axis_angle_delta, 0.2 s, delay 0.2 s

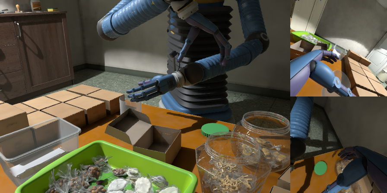R 836 -308 257, -1 -6 -100, 26 96 -6, 116, tips 15 -27 139, 23 111 142, 6 111 142, -11 112 137. L 684 -504 132, -39 -88 -26, -91 41 -4, 116, tips 15 27 139, 23 -111 142, 6 -111 142, -10 -112 137. Camera 1599 -626 434, -93 16 -34, 18 98 -3

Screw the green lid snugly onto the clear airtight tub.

right position: 2.3 3.1 -8.1; rotation: -0.05 0.05 1.00 16.7; index: 0.0 0.0 0.0; ring: 0.0 0.0 0.0
left position: -0.2 -0.5 -0.9; rotation: -0.93 -0.15 0.33 0.3
